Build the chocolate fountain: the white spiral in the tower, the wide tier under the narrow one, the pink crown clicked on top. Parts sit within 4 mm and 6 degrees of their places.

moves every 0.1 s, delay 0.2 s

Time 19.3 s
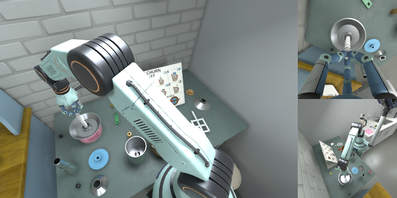C550 R403639349493600498544501410005t500490646i506504646m488507647e475541310

Rt500498500i503502500
R500498500t500495500i507504500m497502499
R500489500t500485500i516509500m488507499
R500479498t500485500
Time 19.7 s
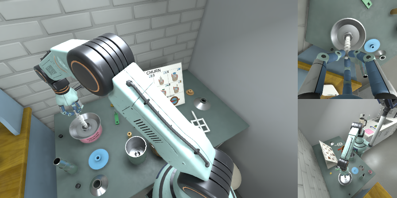C550 R403639349493600498544501410014t500485646i510506646m485509647e475541310

R498471486m491505500
R496468471500500499500
R495478458
R494493451500500498500
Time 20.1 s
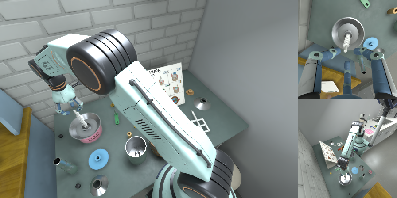C550 R402631347493600498544501410042t500471646i524514646m475515646e477537307

R493506448500500498500
R492514448500500498500
R493518449
R493519449500499499500
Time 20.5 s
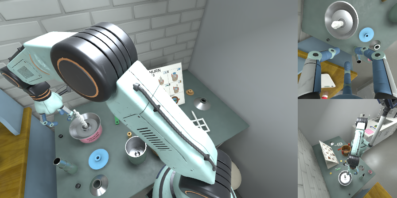C550 R400627327495600499544501410045t500470646i526515646m474515646e478532298

R493518450500500499500
R494520452500500499500
R495524462500500499500
R497528475500500499500
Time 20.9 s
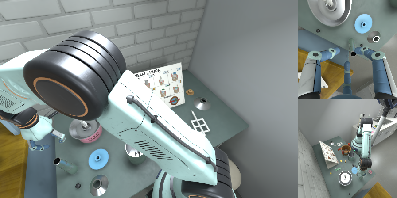C550 R397635305497600499545501411045t500470646i526515646m474515646e474532289

R498525488500500499500
R499518496
R500508500
hold
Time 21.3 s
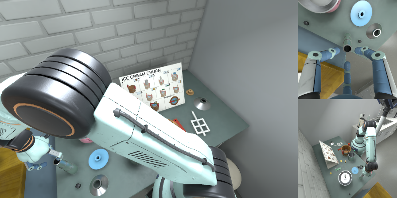C550 R396646293499600500545500411045t500470646i526515646m474515646e469536284

R500500500
hold
hold
hold
